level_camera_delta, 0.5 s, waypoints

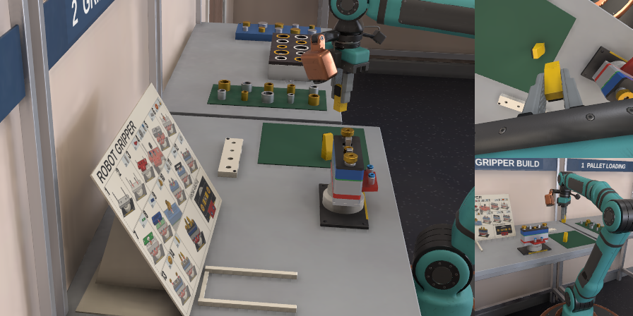R 256 621 1634, 0 100 0, 58 0 -82, 21. Camera 798, 1 43 90, 100 -3 0

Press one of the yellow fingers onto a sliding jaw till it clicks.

R499472368499425500479
